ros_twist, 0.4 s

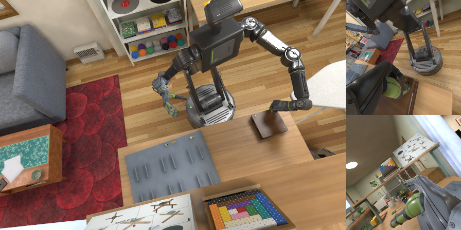R 317 -400 1210, 79 61 -8, 60 -73 32, 96, tips 15 -12 123, 21 106 124, 4 106 125, -13 107 122, -28 104 102. L 515 165 910, 1 0 -100, 84 55 1, 2, tips 18 -35 124, 15 -61 126, 7 -44 72, -10 -41 64, -21 -39 58. Base. Camera 813 -540 2226, -42 7 -91, 44 89 -14

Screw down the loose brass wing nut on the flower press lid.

right_twist: {linear: {x: -0.001, y: 0.002, z: 0.001}, angular: {x: 0.00, y: 0.00, z: 0.00}}
right_gripper: {position: 0.096}
right_thumb: {thumb_x: 0.000, thumb_y: 0.000, thumb_z: 0.000}
right_index: {index_x: 0.000, index_y: 0.000, index_z: 0.000}
right_middle: {middle_x: 0.000, middle_y: 0.000, middle_z: 0.000}
right_ring: {ring_x: 0.000, ring_y: 0.000, ring_z: 0.000}
right_little: {little_x: 0.000, little_y: 0.000, little_z: 0.000}
left_twist: {linear: {x: 0.000, y: 0.002, z: 0.000}, angular: {x: 0.00, y: 0.00, z: -0.03}}
left_gripper: {position: 0.002}
left_thumb: {thumb_x: 0.000, thumb_y: 0.000, thumb_z: 0.000}
left_index: {index_x: 0.000, index_y: 0.000, index_z: 0.000}
left_middle: {middle_x: 0.000, middle_y: 0.000, middle_z: 0.000}
left_ring: {ring_x: 0.000, ring_y: 0.000, ring_z: 0.000}
left_little: {little_x: 0.000, little_y: 0.000, little_z: 0.000}
cmd_vel: {linear: {x: 0.000, y: 0.000}, angular: {z: 0.000}}
